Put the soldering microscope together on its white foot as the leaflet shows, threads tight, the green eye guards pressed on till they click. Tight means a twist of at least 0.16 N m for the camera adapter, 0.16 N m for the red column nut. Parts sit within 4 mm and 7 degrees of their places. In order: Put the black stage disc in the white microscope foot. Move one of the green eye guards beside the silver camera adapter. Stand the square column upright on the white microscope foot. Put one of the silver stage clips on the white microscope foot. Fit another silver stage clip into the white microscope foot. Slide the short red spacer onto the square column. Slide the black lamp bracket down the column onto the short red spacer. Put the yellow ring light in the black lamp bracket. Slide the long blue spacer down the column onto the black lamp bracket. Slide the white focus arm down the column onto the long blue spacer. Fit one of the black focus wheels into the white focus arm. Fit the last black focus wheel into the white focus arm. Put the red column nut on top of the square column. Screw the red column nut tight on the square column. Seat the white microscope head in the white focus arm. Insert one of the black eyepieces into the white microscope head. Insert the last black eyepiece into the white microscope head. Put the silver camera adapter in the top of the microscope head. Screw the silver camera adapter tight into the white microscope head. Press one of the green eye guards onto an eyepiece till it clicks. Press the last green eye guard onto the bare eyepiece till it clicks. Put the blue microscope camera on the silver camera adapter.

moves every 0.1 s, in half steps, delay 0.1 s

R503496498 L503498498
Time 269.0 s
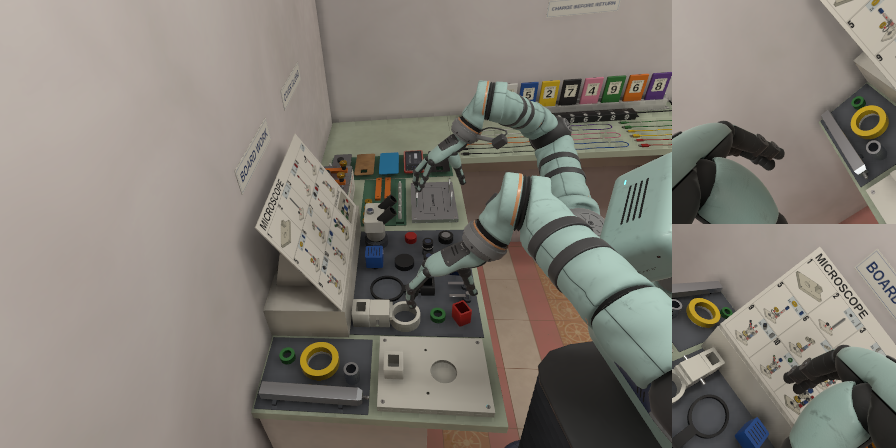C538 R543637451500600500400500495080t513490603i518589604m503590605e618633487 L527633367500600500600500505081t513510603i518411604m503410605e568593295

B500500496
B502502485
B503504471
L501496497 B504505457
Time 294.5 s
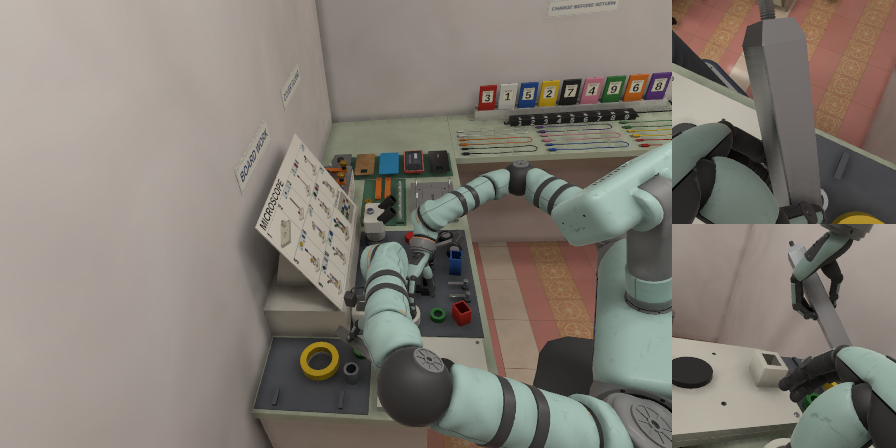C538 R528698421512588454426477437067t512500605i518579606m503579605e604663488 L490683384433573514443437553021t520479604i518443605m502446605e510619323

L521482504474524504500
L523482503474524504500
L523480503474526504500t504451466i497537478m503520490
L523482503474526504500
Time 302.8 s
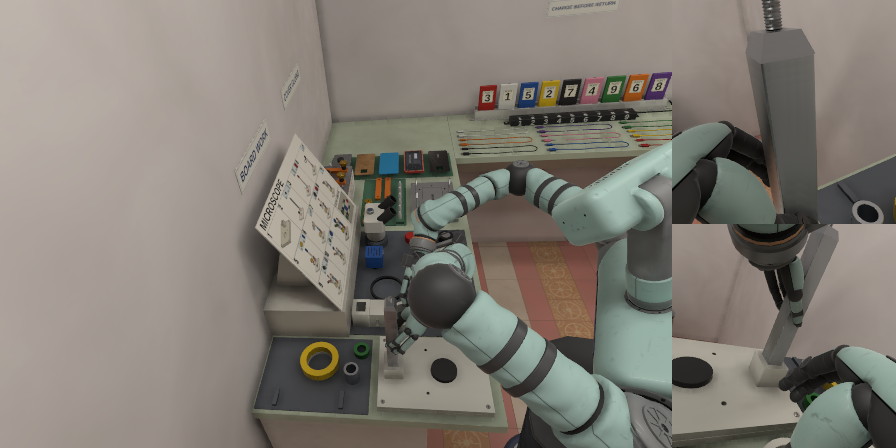C538 R528698421512588454426477437067t512500605i518579606m503579605e604663488 L506687387436577506517506598027t513483605i518444606m505444605e523615350

Lt500501499i500498500m500498500
Lt500505499i500495500m500494500
L502494496t500507500i500489500m499490500
L514482496t500504500i500492500
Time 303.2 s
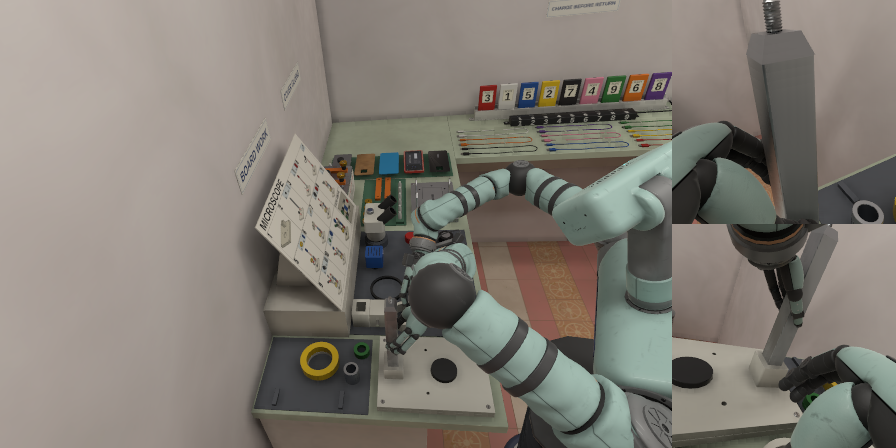C538 R528698421512588454426477437067t512500605i518579606m503579605e604663488 L507687387436577506517506598034t513486604i518440606m505440605e523615350

L529466494i500497500m499496500
L542458489t500499500m499500500
L551458484
L557470478t500499501
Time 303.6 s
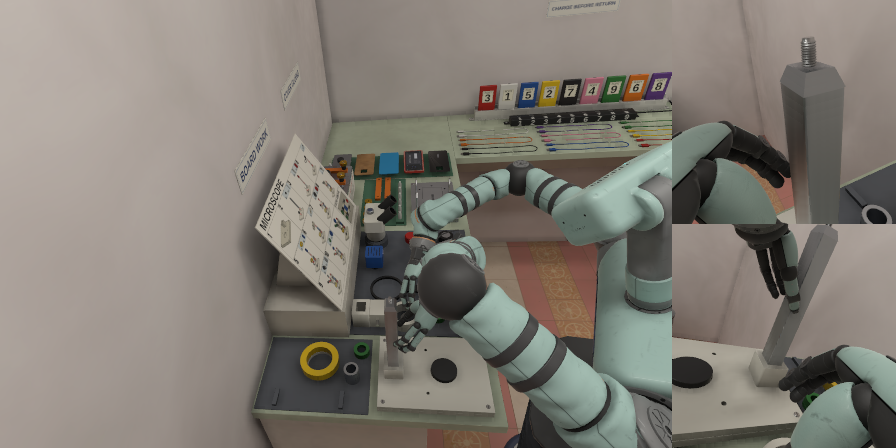C538 R528698421512588454426477437067t512500605i518579606m503579605e604663488 L513680385436577507518506598042t512488604i517434606m504434605e530607350

L556484473
L546494475t500499500
L533498481
L517498490
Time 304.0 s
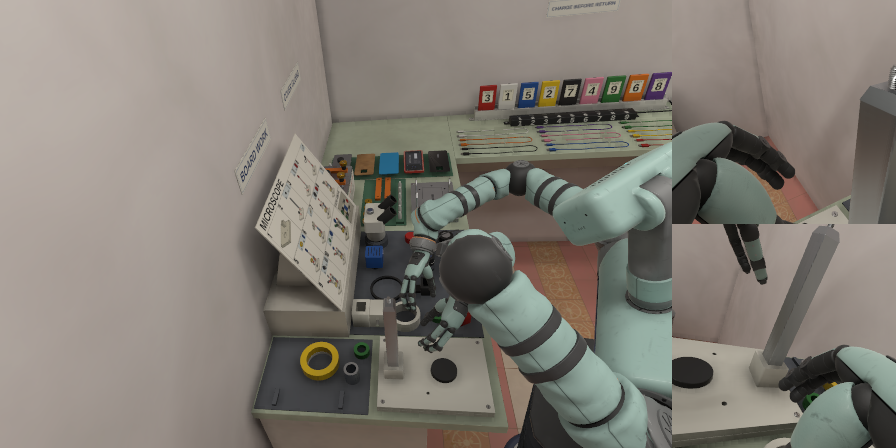C538 R528698421512588454426477437067t512500605i518579606m503579605e604663488 L524677381436577507518506598041t513487605i517434606m504434605e535602350

hold
hold
hold
R501490497 L502492496
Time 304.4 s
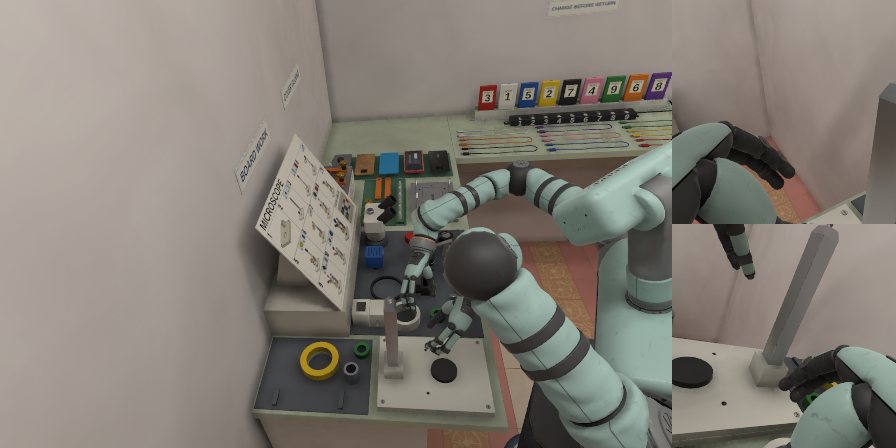C538 R528698421512588454426477437067t512500605i518579606m503579605e604663488 L525677380436577507517506598040t513487604i517434606m504434605e535602350

R502474496e502506492 L504476495501500502500e508480498
R504456495501500502500e507504484 L504458495e517460497
R505446497e507492480 L504446495e519450496
R505446497e504488479 L504444495e515452494
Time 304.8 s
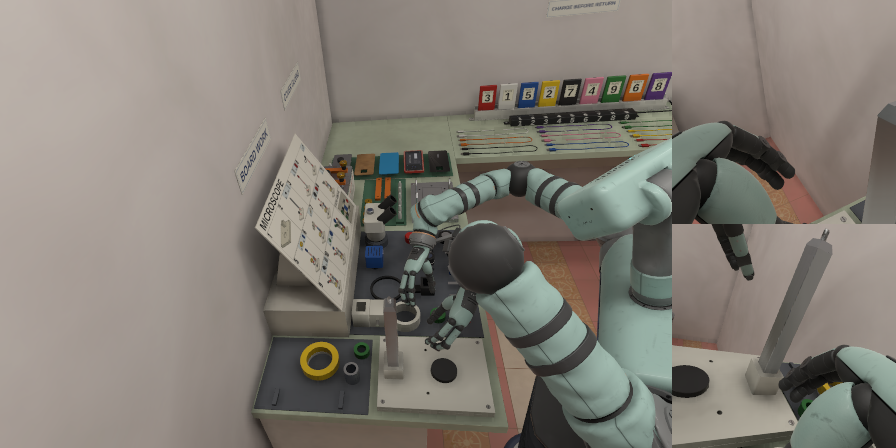C538 R528691421512588454426477436067t512500605i518579606m503579605e606662485 L526671380436576507517506598040t513487604i517434606m504434605e539593348

R501452497e501484478 L501452497e511458496
R497460499e501480478 L497460499e508464498
R497464499e501480478 L496462500e506466499
R499470498e501484478 L497468499e503470501
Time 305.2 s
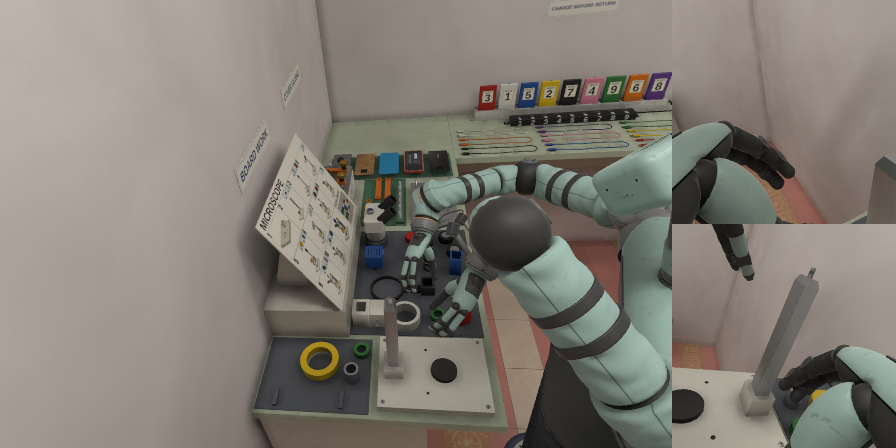C538 R528681421512588454426477436067t512500605i518579606m503579605e607657481 L526661380436576507517506598040t513487604i517434606m504434605e542583347

R501482497e499494479 L501482497e499482505
R501496497e497506488 L501496497499500498500
R499500498499502498500
hold
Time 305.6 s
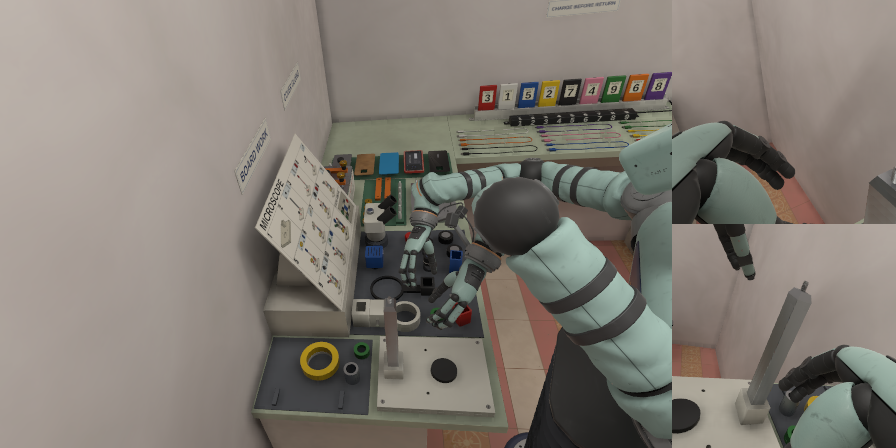C538 R528678421512588454426477437067t512500605i518579606m503579605e607657478 L526658380436577506517507598040t513487604i517434606m504434605e542582348

hold
hold
R504494495t500499500m500499500
Rt500497500i498503500m500488498
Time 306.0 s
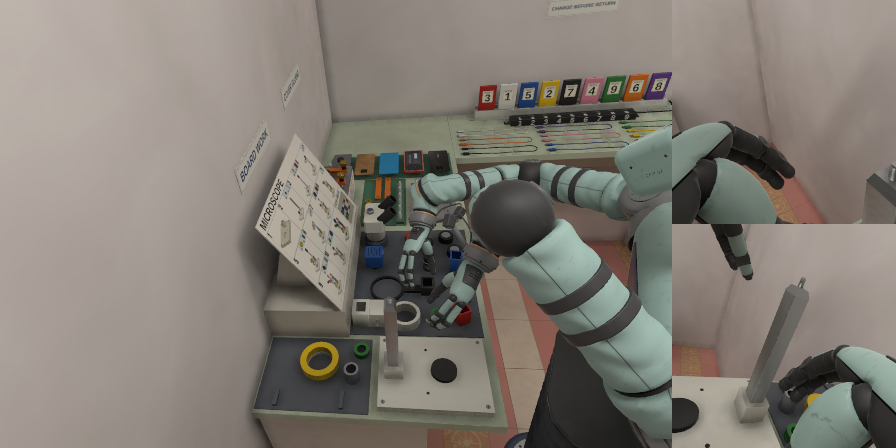C538 R528678421512588453426477437067t512500605i518579606m503579605e607657478 L525658380436577506517507598040t513487604i517434606m504434605e542581348

Rt501494500i497506499m501468485 L501496497
Rt501492499i496508498m502462469
Rt500493498i496507498m502472463
Rt500495499m501487474
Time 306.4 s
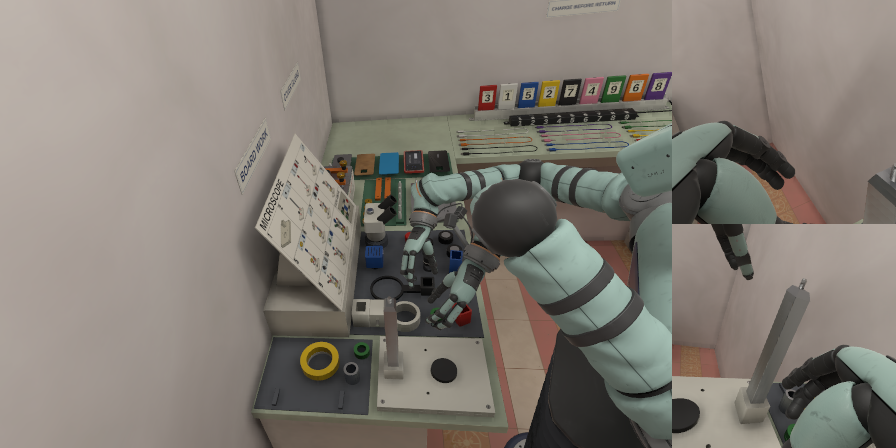C538 R528678421512588454426477437060t513494604i515585605m504550591e607657478 L526658380436577506517507598040t513487604i517434606m504434605e542581348

hold
Rm500498494
hold
hold
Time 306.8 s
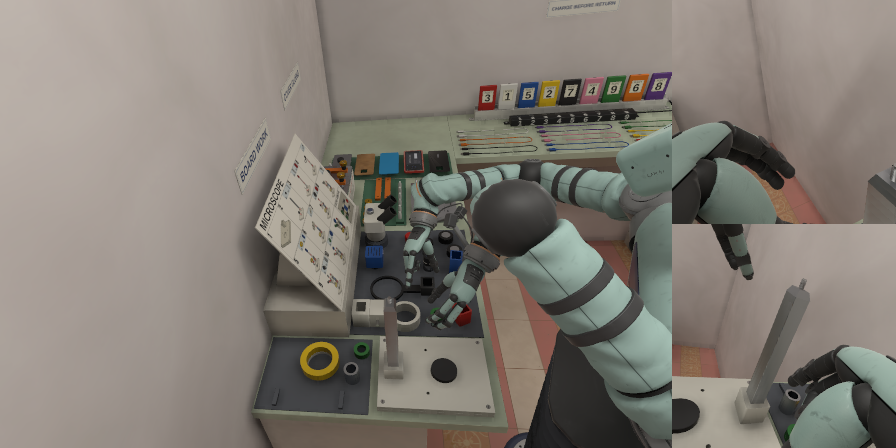C538 R528678421512588454426477437061t513489603i513590604m505536564e607657478 L526658380436577506517507598040t513487604i517434606m504434605e542581348

Rm500500499
hold
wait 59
R509504499502490503500t500505501i500495501 L499498494506490499500
R516510504506480506500t500511502i500488502 L497500490512482497500
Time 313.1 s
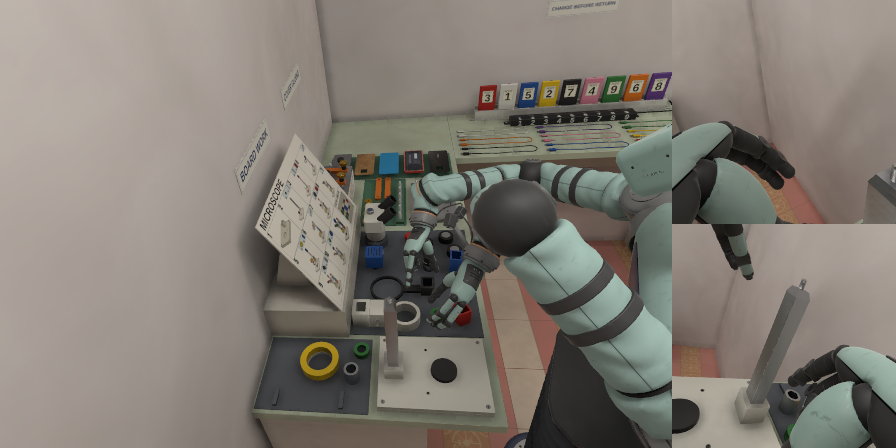C538 R529679421513588454428477435060t513490603i513588604m505536563e607657478 L525658380436577506514505599040t513487604i517434606m504434605e542581348

R523514507508472509500t500516501i500484501 L496502489514474496500
R526516508507468512500t500513500i500486500 L493504488516470495500
R528516509506466510500t500510500i500488500 L492502486519468496500
R528516509508466509500t500510500i500487500 L494502485520468495500
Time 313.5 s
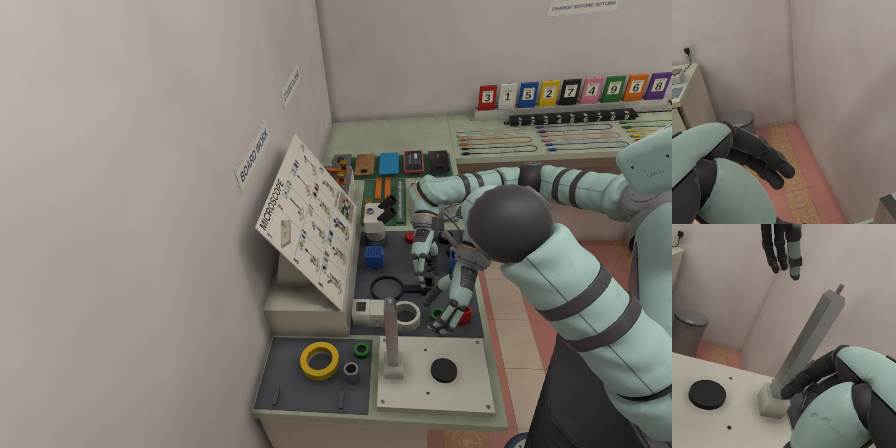C538 R534683424515591462447475419035t513506605i513571605m505536563e607659478 L524659378438578501493492599040t513487604i517434606m504434605e539581344

R528518509509466511500t500514500i500487500 L494502485518468494500
R528518509509466511500i500490500 L494502485518470494500
R528516509509468511500t500510500i500495500 L492502486519470496500
R528518509509468511500t500503499i501494499 L492502486519468496500
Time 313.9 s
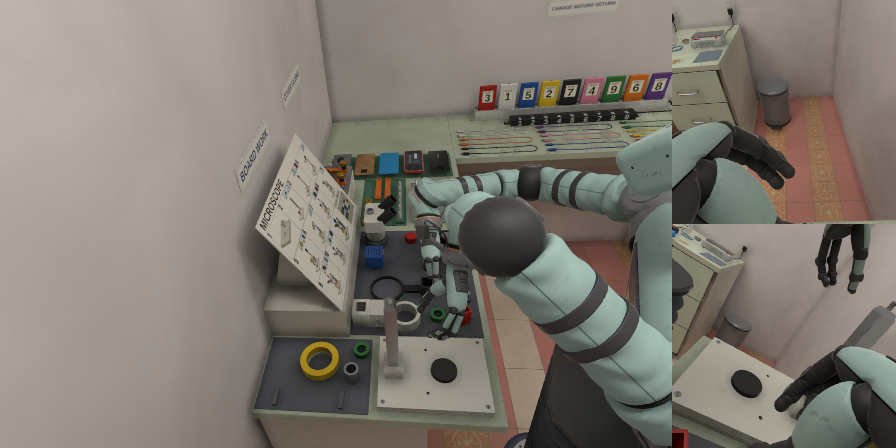C538 R540688427515595472471477407016t513519605i513558605m505536562e608661478 L522660375441581498469480593040t513487604i517434606m504434605e536582339

R528518509508466509500t502522493i504475491m500500498 L495502487518468494500
R529518510508466509500t500501500i500499500m500501500 L494502485518470494500
R528516509509466511500t501517495i501487495m500500499 L492502486519468496500
R528516509509466511500t499491503i497513504m500500501 L494504485519468496500
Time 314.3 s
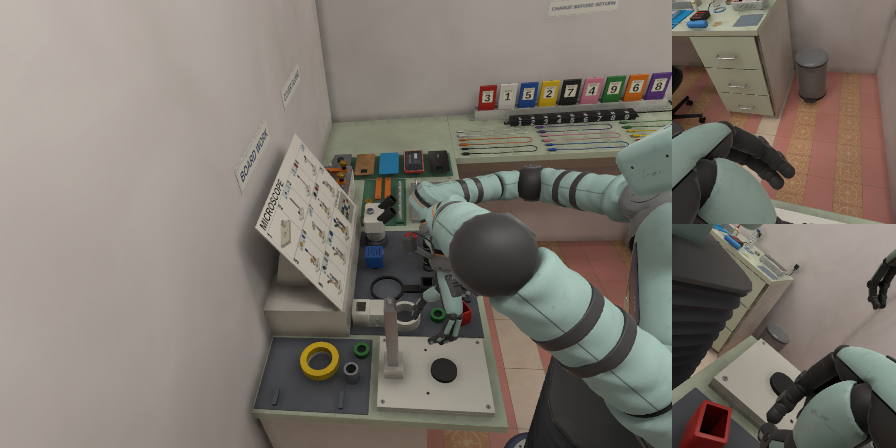C538 R546692430513597481497482402000t514529603i514548603m505537562e608661478 L520661372445584496447469579040t513487604i517434606m504434605e532582333

R528516509508468509500 L494504485518470494500e483504468
R529518510508468509500 L492502486519470493500e485504467
R529518510509466511500 L492502486520468495500
R530518508509466511500 L494502485518468494500
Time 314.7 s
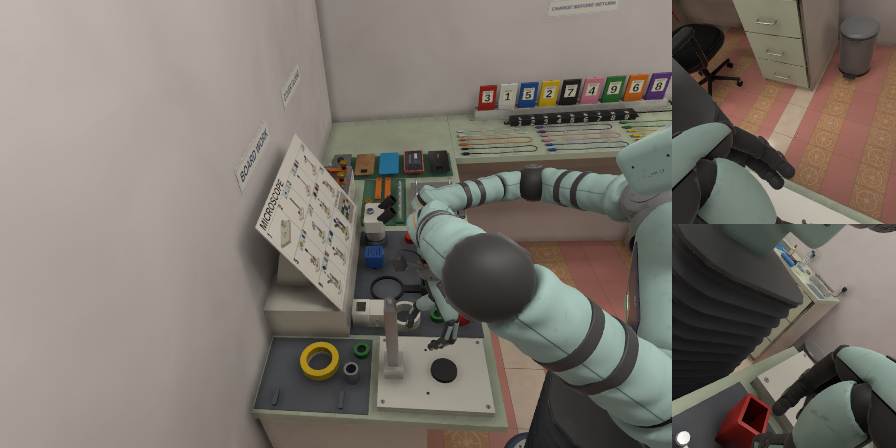C538 R552697433508599490523488403011t513523605i513556605m505536562e609661478 L519663370450586495429462559040t513487604i517434606m504434605e528583324

R530518508509466511500 L494502485518468494500
R529518510509468511500 L494502485518468494500e475522454
R528518511508470509500 L494502485519470496500e476524452
R526520508507472508500 L494502485519470496500
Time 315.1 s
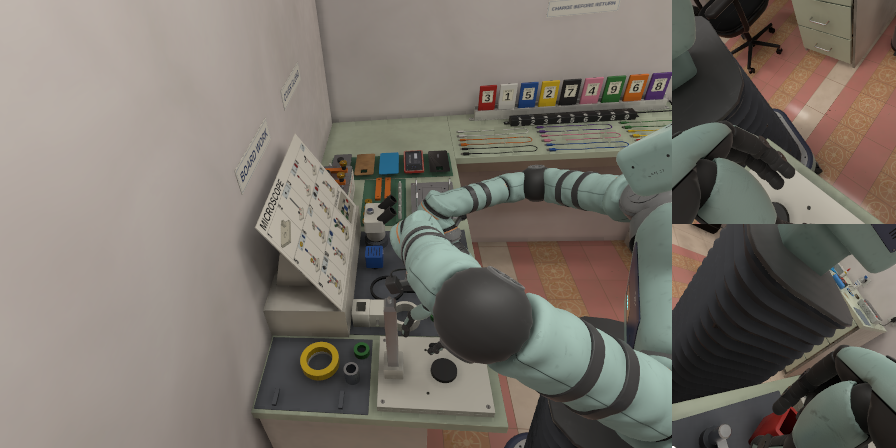C538 R558702435502600497547497412012t513522605i513556605m505536562e612662479 L517664367455589496416459535040t513487604i517434606m504434605e524586314

R518528503505482504500 L494502485518468494500
R507532500504492502500 L495504487518468494500
R503520501 L493502488519470496500
R502506499500500500500 L492502486519470496500
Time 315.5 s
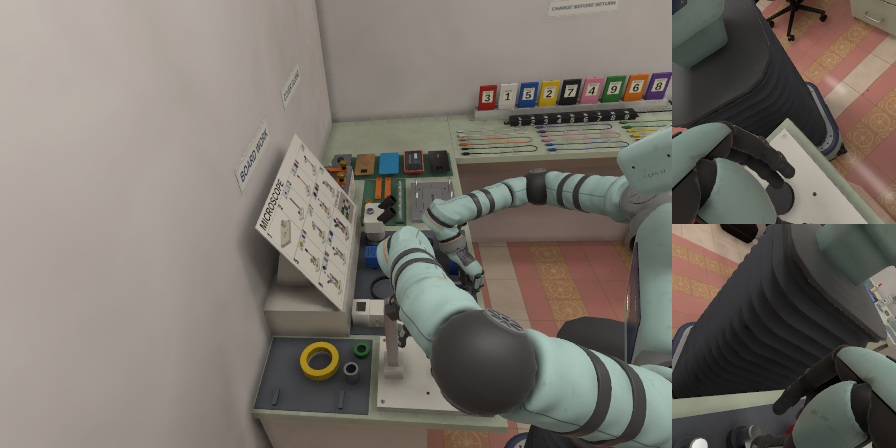C538 R560708436499600500555500416012t513522605i513556605m505536562e613665478 L515665365459591498409459508040t513487604i517434606m504434605e522589304

L494502485518468494500
L494502485518468494500
L495502487518468494500
L495504487518468494500e498524450
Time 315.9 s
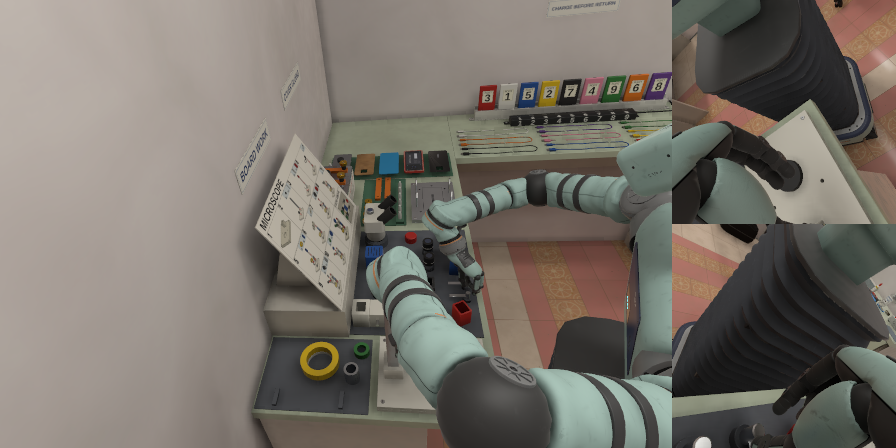C538 R560708436499600500555500416012t513522605i513556605m505536562e613666478 L514666362463593500409463483040t513487604i517434606m504434605e522591296

L494504485519470496500e500526449
L494502485519470496500
L495502487519468496500
L495504487518468494500
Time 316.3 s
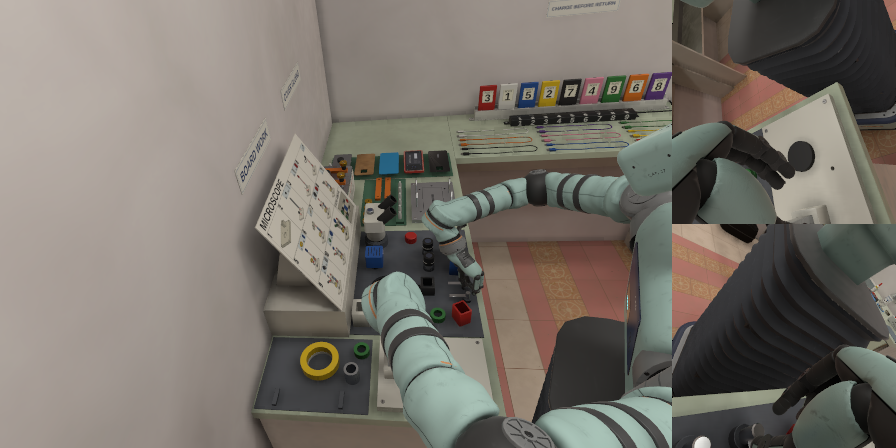C538 R560708436500600500555500416012t513522605i513556605m505536562e613666478 L512668359466594505416472454040t513487604i517434606m504434605e523596282

L495502487518470494500
L495502487519470496500
L495502487519468496500
L494502485518468494500
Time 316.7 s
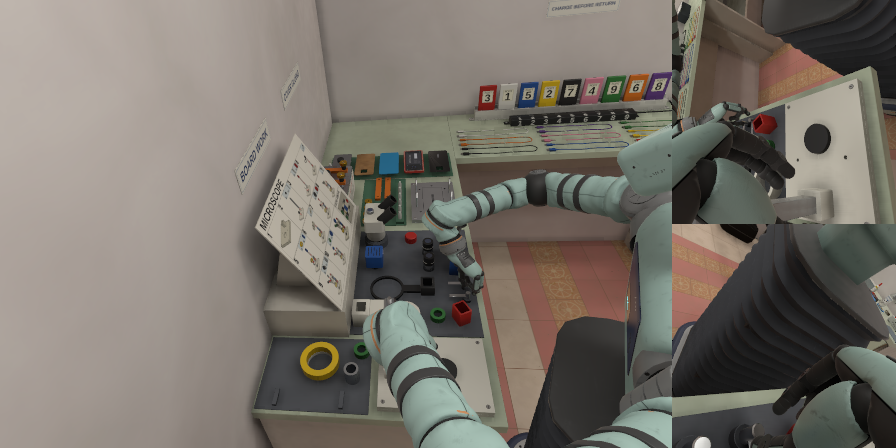C538 R560708436500600500555500416012t513522605i513556605m505536562e613666478 L510669357468594510429483432040t513487604i517434606m504434605e526600272

L494504485518470494500
L495504487519470496500
L496502489519470496500
L497500488516472495500
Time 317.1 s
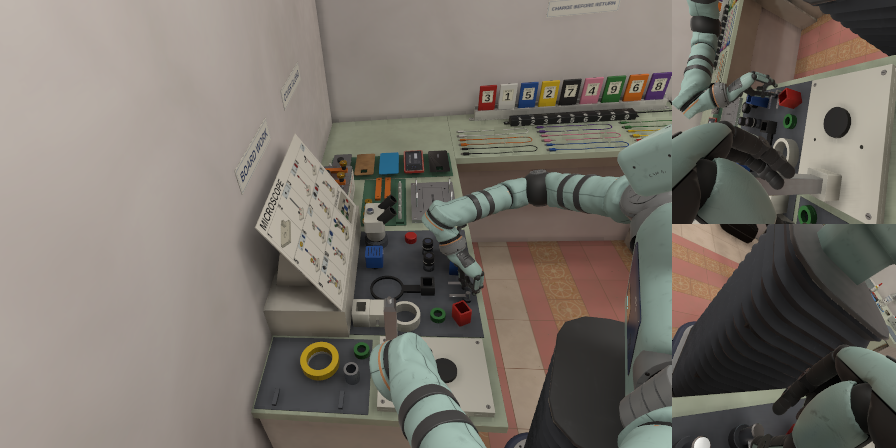C538 R560708436500600500555500416012t513522605i513556605m505536562e613666478 L509670354469594516446496416040t513487604i517434606m504434605e531604264

L498500489511478496500
L499500494508484498500
L501500497504492500500
hold
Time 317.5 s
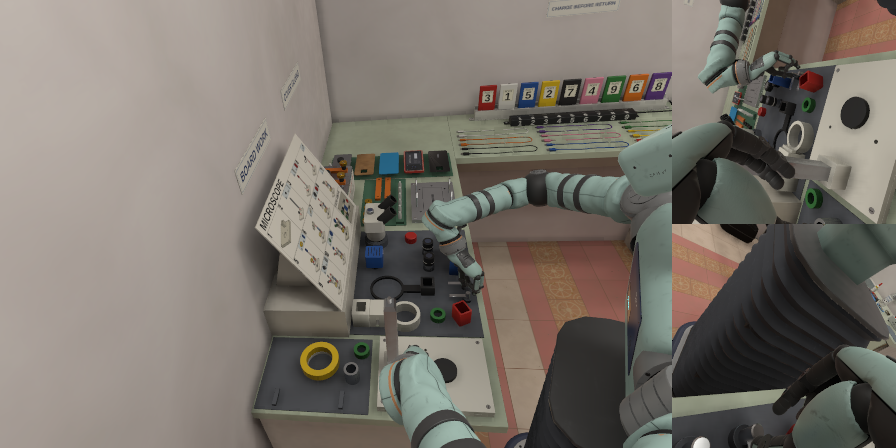C538 R560708436500600500555500416012t513522605i513556605m505536562e613666478 L508671353469593518457503410040t513487604i517434606m504434605e533606260

hold
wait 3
L504496502
hold
L503498501
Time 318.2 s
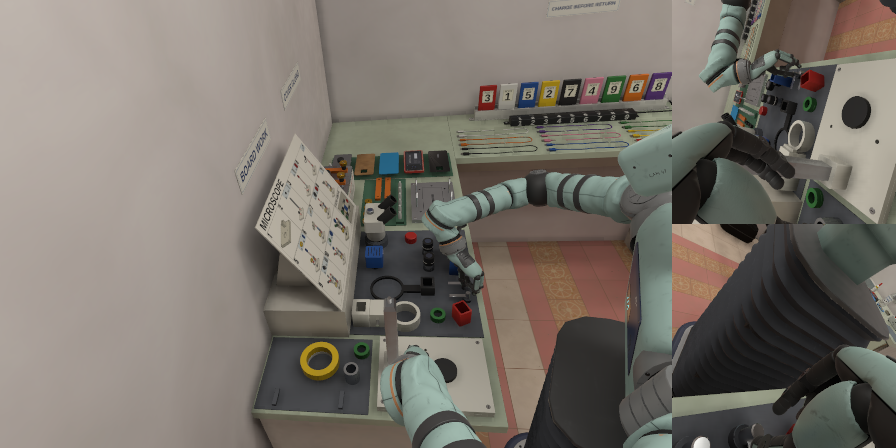C538 R560708436500600500555500416012t513522605i513556605m505536562e613666478 L508671353469593518457503410040t513487604i517434606m504434605e533606260

hold
hold
R503510501500502500500t500504500i500497500
R501522502500504500500t500507500i500495500
R501522502500504500500i500495500
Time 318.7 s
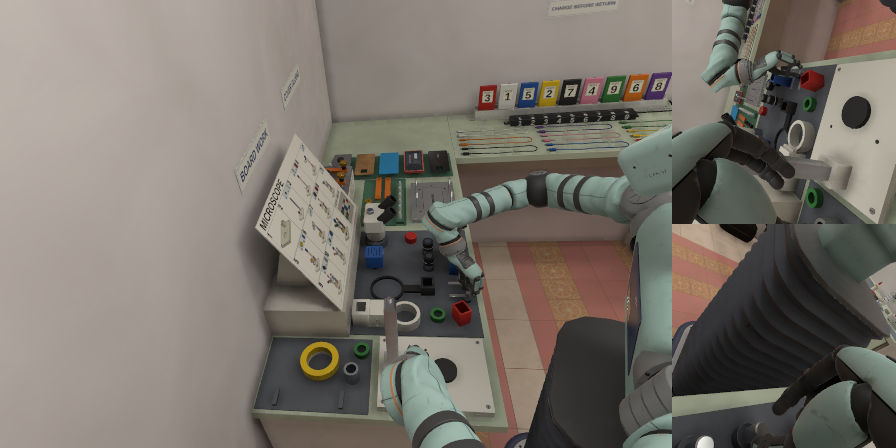C538 R560711436500600500553500415008t513525605i513554605m505536562e614667477 L508671353469593518457503410040t513487604i517434606m504434605e533606260

R503516501t500506500i501494500
R503508501t500506500i501494500
Rt500502500i501494500
Rt500505498i500496498
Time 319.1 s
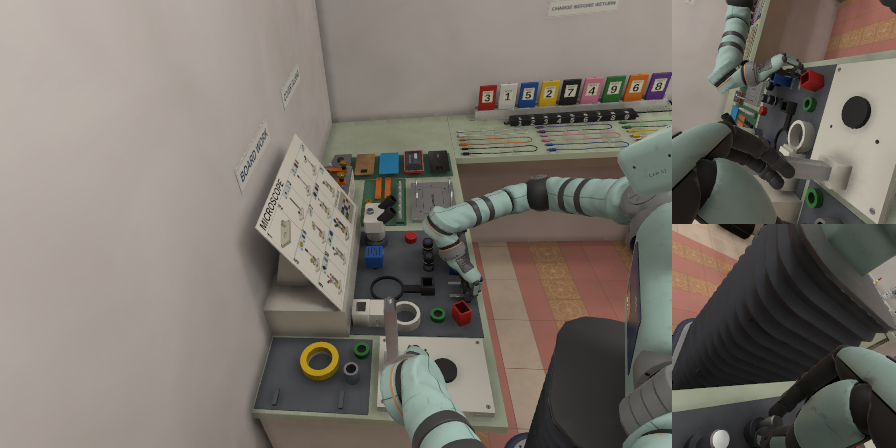C538 R560713436500600500553500415002t513529605i513550606m505536562e614669476 L508671353469593518457503410040t513487604i517434606m504434605e533606260

Rt501509497i501493497m500500498
Rt501510496i501493496m500500497
Rt501510497i502491497
R502492499m500500497
